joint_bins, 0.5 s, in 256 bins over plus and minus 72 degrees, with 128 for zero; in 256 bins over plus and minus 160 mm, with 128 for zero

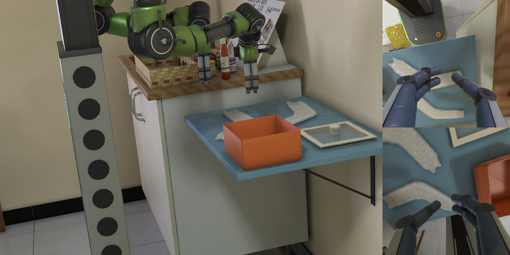R joints -23 -9 105 33 -74 122, 399 -25 158, -1 0 -100, -21 -98 0, 20, tips 0 -19 146, 12 18 146, -12 18 146. L joints -24 -24 118 -40 -98 -86, 311 197 158, 0 0 -100, 27 96 0, 19, tips 0 19 146, 12 -18 146, -12 -18 146. Torso joints 814. Base. Camera -179 -1775 611, 20 93 -30, 97 -24 -10

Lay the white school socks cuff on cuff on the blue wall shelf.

128 128 129 128 128 128 40 128 128 128 128 128 128 128 128 128 128 127 128 128 128 128 39 128 128 128 128 128 128 128 128 128 128 191 112 116
